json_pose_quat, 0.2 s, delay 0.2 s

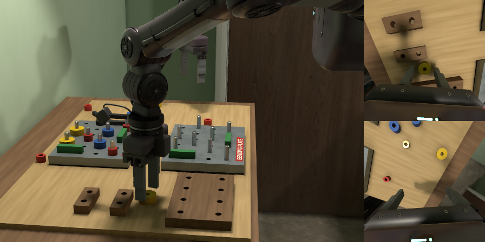R 444 -334 119, 0 0 -100, 50 -87 0, 110. L 474 272 42, 0 0 -100, -26 -97 0, 50. Base. Camera 297 1242 523, 11 -94 -33, -99 -11 0
{"right": {"position": [0.444, -0.334, 0.119], "rotation": [0.000, 0.966, 0.258, -0.001], "gripper": 0.110}, "left": {"position": [0.474, 0.272, 0.042], "rotation": [0.000, -0.992, 0.130, 0.000], "gripper": 0.050}, "base": [0.000, 0.000, 0.000]}

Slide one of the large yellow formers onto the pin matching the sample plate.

{"left": {"position": [0.475, 0.272, 0.027]}}
